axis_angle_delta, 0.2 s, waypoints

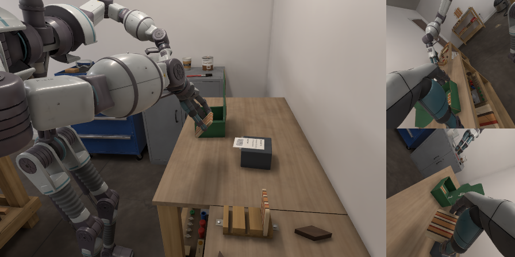R 631 -31 183, 51 1 -86, -3 100 -1, 86, tips 21 5 153, 30 111 155, 6 112 155. L 411 395 213, 30 -9 -95, -21 96 -16, 119, tips 21 14 152, 30 -130 153, 6 -130 154. Base. Camera 730 -835 559, -16 88 -45, 99 15 -6

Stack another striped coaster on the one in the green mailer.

right position: -3.0 10.4 -0.5; rotation: 0.01 1.00 0.09 13.6; gripper: 7.1; thumb: 0.0 0.9 0.0; index: 0.0 -0.6 0.1; middle: 0.0 -0.2 0.0
left position: 0.0 0.0 0.1; rotation: -0.83 -0.10 -0.55 0.3; thumb: 0.0 0.0 0.0; index: 0.0 0.0 0.0; middle: 0.0 0.0 0.0
base: 0.0 0.0 0.0
